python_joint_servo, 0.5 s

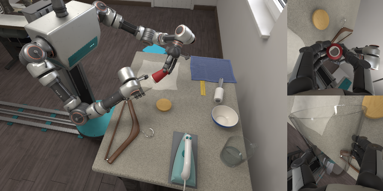R joints 39 10 -33 98 -123 106 -88, 486 13 124, -7 47 -88, 75 -55 -35, 92, tips 0 -59 145, 23 50 146, 0 52 146, -23 51 146. L joints 53 24 -25 71 -95 102 -57, 619 137 229, -9 -71 -70, 8 -70 71, 38, tips 0 26 145, 23 -19 145, 0 -29 147, -23 -23 146. Torso joints 679. Camera 903 -618 944, -33 56 -76, 88 48 -3
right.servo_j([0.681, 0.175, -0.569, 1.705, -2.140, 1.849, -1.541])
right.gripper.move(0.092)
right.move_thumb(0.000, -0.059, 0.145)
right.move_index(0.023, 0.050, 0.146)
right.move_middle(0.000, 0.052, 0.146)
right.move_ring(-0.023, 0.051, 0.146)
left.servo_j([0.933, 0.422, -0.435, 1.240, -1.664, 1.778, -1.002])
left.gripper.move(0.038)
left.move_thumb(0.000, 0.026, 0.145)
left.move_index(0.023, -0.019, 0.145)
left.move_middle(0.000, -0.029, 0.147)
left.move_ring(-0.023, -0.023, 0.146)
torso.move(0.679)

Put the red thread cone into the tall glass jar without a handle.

right.servo_j([0.682, 0.175, -0.568, 1.707, -2.139, 1.852, -1.540])
right.gripper.move(0.078)
right.move_thumb(0.000, -0.031, 0.145)
right.move_index(0.023, 0.034, 0.146)
right.move_middle(0.000, 0.034, 0.145)
right.move_ring(-0.023, 0.034, 0.145)
left.servo_j([0.900, 0.443, -0.515, 1.311, -1.622, 1.729, -0.976])
left.gripper.move(0.022)
left.move_thumb(0.000, 0.011, 0.139)
left.move_index(0.023, -0.017, 0.145)
left.move_middle(0.000, -0.013, 0.143)
left.move_ring(-0.023, -0.016, 0.144)
